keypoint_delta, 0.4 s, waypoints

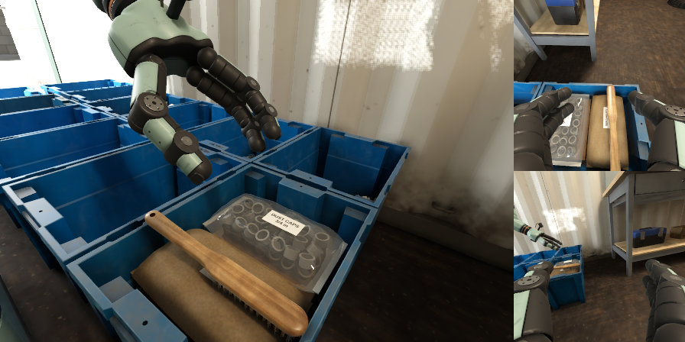R -162 52 -291, 72 11 68, 66 19 -73, 152, tips 0 -92 177, 15 90 178, -15 90 178. L -22 103 259, 61 68 -41, -52 -4 -85, 96, tips 0 62 177, 15 -57 178, -15 -57 178. Camera 567, 2 47 88, 100 -4 0

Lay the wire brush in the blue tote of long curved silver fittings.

R500500500 L494512476453549537451542525t500496499i500503500m500503500
